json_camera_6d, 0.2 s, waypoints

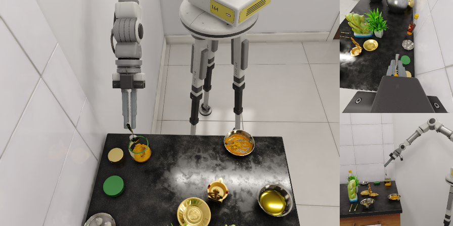R -108 30 728, -1 99 16, -100 -1 4, 7. Camera 1677, -8 -59 -80
{"arm": {"position": [-0.108, 0.030, 0.728], "rotation": [-0.037, 0.160, -0.986, -0.999, -0.012, 0.035], "gripper": 0.007}}

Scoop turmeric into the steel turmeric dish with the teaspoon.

{"arm": {"position": [-0.101, 0.049, 0.753], "rotation": [-0.003, 0.141, -0.990, -0.998, -0.068, -0.007], "gripper": 0.000}}
